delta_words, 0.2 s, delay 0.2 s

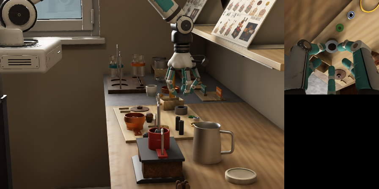R 149 385 1744, 0 100 0, -100 0 -3, 54, tips 0 -35 147, 34 -11 146, 21 28 146, -21 28 146, -33 -11 146. Base. Camera 488, 0 22 97, 100 1 0

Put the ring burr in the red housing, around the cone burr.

R down 10 near 1 open 1t500500500i500500500m500500500r500500500l500500500 B500500500
